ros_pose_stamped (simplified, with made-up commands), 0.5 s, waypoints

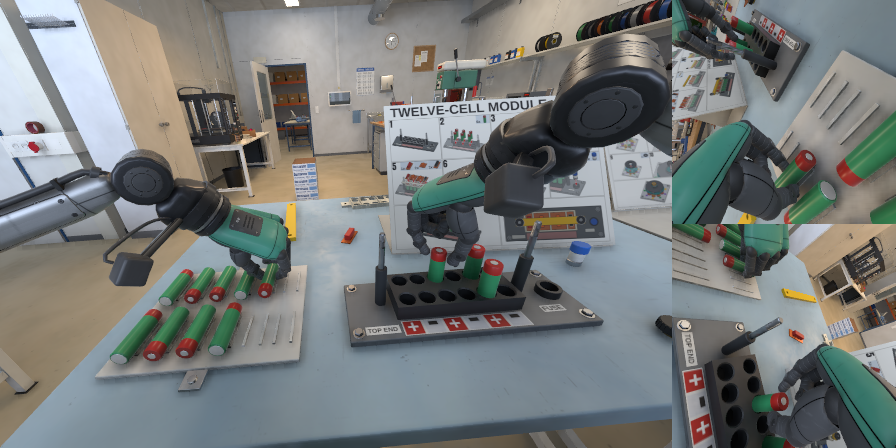R 571 -80 77, 21 -15 -97, 63 78 1, 13, tips 15 27 124, 16 67 126, 7 43 72, -10 41 63, -21 40 57. L 577 183 22, 39 16 -91, -19 98 9, 6, tips 15 -31 124, 15 -61 125, 6 -44 67, -10 -40 59, -21 -39 54. Base. Head 9 4. Camera 268 13 268, 89 15 -44, 14 -99 -6
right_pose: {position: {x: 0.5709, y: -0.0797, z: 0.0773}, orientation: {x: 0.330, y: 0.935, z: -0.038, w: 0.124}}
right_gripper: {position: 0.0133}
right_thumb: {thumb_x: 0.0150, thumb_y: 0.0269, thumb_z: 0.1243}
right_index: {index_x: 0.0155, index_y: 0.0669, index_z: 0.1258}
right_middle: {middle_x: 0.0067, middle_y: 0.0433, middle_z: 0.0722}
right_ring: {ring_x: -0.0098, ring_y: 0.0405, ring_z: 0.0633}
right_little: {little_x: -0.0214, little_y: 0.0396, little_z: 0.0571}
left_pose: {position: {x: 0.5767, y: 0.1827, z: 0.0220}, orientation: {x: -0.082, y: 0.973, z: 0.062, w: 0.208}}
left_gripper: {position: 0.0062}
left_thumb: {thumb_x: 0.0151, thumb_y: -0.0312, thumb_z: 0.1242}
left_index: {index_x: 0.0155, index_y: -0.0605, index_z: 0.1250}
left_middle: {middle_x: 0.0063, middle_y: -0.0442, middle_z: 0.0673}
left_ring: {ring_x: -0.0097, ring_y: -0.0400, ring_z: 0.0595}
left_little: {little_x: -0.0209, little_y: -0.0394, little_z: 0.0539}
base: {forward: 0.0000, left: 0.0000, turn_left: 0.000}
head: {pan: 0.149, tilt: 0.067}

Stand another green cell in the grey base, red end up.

right_pose: {position: {x: 0.5689, y: -0.0767, z: 0.1077}, orientation: {x: 0.320, y: 0.937, z: -0.034, w: 0.133}}
right_gripper: {position: 0.0134}
right_thumb: {thumb_x: 0.0151, thumb_y: 0.0266, thumb_z: 0.1243}
right_index: {index_x: 0.0155, index_y: 0.0659, index_z: 0.1258}
right_middle: {middle_x: 0.0057, middle_y: 0.0434, middle_z: 0.0739}
right_ring: {ring_x: -0.0097, ring_y: 0.0405, ring_z: 0.0653}
right_little: {little_x: -0.0214, little_y: 0.0393, little_z: 0.0588}
left_pose: {position: {x: 0.5770, y: 0.1827, z: 0.0212}, orientation: {x: -0.082, y: 0.973, z: 0.063, w: 0.208}}
left_gripper: {position: 0.0000}
left_thumb: {thumb_x: 0.0181, thumb_y: -0.0590, thumb_z: 0.1132}
left_index: {index_x: 0.0205, index_y: -0.0359, index_z: 0.1145}
left_middle: {middle_x: 0.0063, middle_y: -0.0447, middle_z: 0.0631}
left_ring: {ring_x: -0.0102, ring_y: -0.0415, ring_z: 0.0566}
left_little: {little_x: -0.0211, little_y: -0.0404, little_z: 0.0512}
head: {pan: 0.148, tilt: 0.069}
